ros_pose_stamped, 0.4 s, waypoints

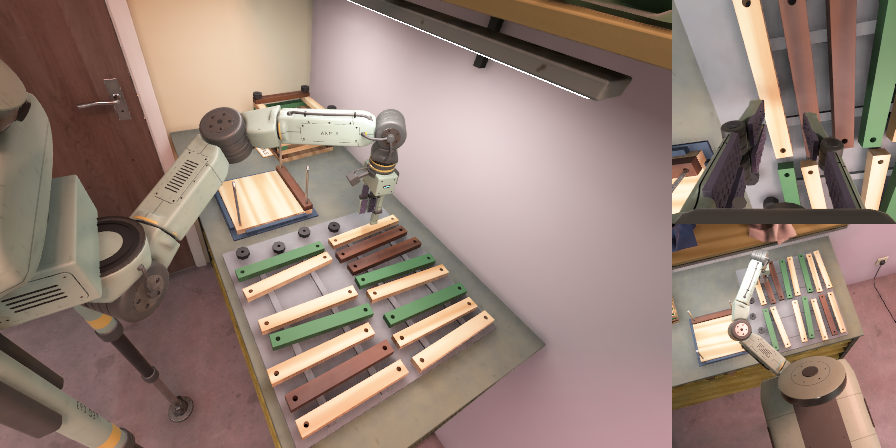R 799 27 121, 0 0 -100, -17 -99 0, 37. Base. Camera 357 -448 674, 41 59 -69, 87 -49 10
pose: {position: {x: 0.7986, y: 0.0266, z: 0.1213}, orientation: {x: -0.996, y: 0.085, z: 0.001, w: 0.001}}
gripper: {position: 0.0372}
base: {forward: 0.0000, left: 0.0000, turn_left: 0.000}

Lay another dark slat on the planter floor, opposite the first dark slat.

pose: {position: {x: 0.8090, y: -0.0048, z: 0.0748}, orientation: {x: -1.000, y: -0.019, z: 0.000, w: 0.002}}
base: {forward: -0.0001, left: -0.0001, turn_left: 0.000}
